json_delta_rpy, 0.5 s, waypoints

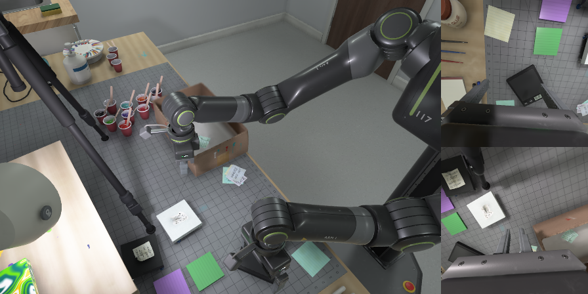R 636 -374 149, 6 0 -100, -28 -96 -1, 18. L 598 -43 119, 0 0 -100, 0 -100 0, 110. Camera 806 135 802, -34 -59 -73, -86 50 0

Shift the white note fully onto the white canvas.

{"right": {"position": {"x": 69.3, "y": 80.1, "z": -46.6}, "rotation": {"roll": -1.0, "pitch": -1.5, "yaw": 13.1}, "grip": 0.11}, "left": {"position": {"x": -0.1, "y": 0.1, "z": -0.2}}}
